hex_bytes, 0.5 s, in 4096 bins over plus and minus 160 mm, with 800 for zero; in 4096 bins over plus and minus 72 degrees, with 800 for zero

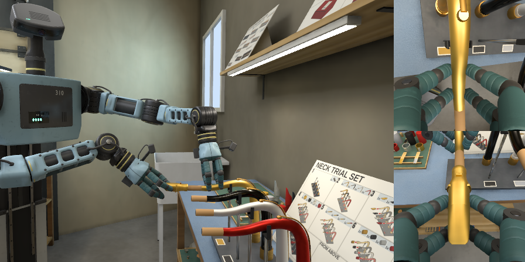R -94 247 887, 78 62 11, 12 2 -99, 18, tips 19 -17 130, 19 17 130, -19 5 125, -19 -5 125. L 56 234 905, 15 96 -22, 9 -24 -97, 12, tips 19 13 130, 19 -15 131, -19 -14 130, -19 13 130. Base. Camera 427, 0 7 100, 100 -1 0

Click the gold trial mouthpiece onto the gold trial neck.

83180184B800800800F898008008008008008008008008008008008007F3801806800800800FFF800800800800800800800800800800800800800800800
